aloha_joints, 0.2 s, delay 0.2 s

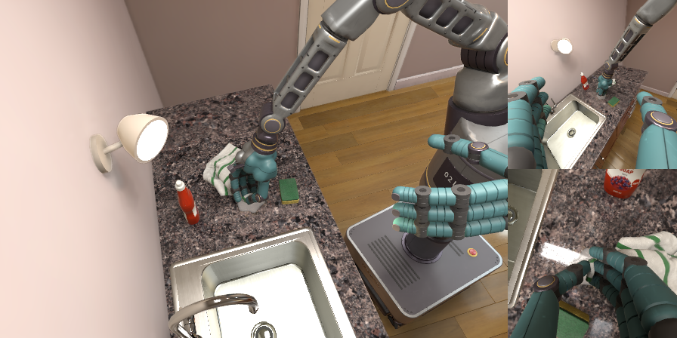R joints -3 51 -24 94 19 16 52, 822 -320 43, 33 4 -94, 14 -99 0, 0, tips 0 -18 232, 37 5 233, 0 10 236, -37 1 233. L joints 5 -4 -9 131 70 50 -46, 591 96 540, 51 -79 -34, -86 -48 -18, 202, tips 0 120 232, 37 -117 234, 0 -117 234, -37 -117 234. Torso joints 229. Camera 1038 306 1098, -22 -55 -81, -90 44 -5
[0.088, -0.065, -0.149, 2.282, 1.218, 0.879, -0.796, 1.00, 0.000, 0.120, 0.232, 0.037, -0.117, 0.234, 0.000, -0.117, 0.234, -0.037, -0.117, 0.234, -0.056, 0.886, -0.417, 1.639, 0.336, 0.274, 0.910, 0.00, 0.000, -0.018, 0.232, 0.037, 0.005, 0.233, 0.000, 0.010, 0.236, -0.037, 0.001, 0.233, 0.229]

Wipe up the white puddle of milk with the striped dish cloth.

[0.088, -0.064, -0.149, 2.282, 1.218, 0.881, -0.797, 1.00, 0.000, 0.120, 0.232, 0.037, -0.117, 0.234, 0.000, -0.117, 0.234, -0.037, -0.117, 0.234, -0.185, 0.924, -0.459, 1.664, 0.363, 0.253, 0.995, 0.00, 0.000, -0.008, 0.229, 0.037, 0.005, 0.233, 0.000, 0.000, 0.232, -0.037, 0.000, 0.233, 0.228]
